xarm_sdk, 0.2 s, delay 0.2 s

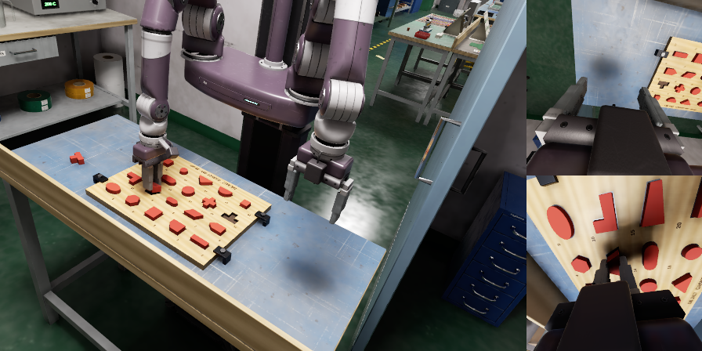R 366 -84 45, 9 5 -100, -100 -1 -9, 21. L 372 381 235, 1 0 -100, 0 -100 0, 94. Base. Camera 953 564 682, -74 -39 -55, -54 83 15
right.set_servo_cartesian([365.7, -83.9, 45.0, -174.9, 2.5, -89.1])
right.set_gripper_position(190)
left.set_servo_cartesian([371.8, 381.2, 235.0, -179.9, -0.4, 0.0])
left.set_gripper_position(850)
base.move(0.0, 0.0, 0.0)

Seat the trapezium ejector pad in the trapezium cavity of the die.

right.set_servo_cartesian([365.6, -85.9, 39.8, -174.8, 2.6, -89.2])
right.set_gripper_position(3)
left.set_servo_cartesian([371.7, 381.1, 235.1, -179.9, -0.4, 0.0])
base.move(-0.2, 0.0, 0.0)
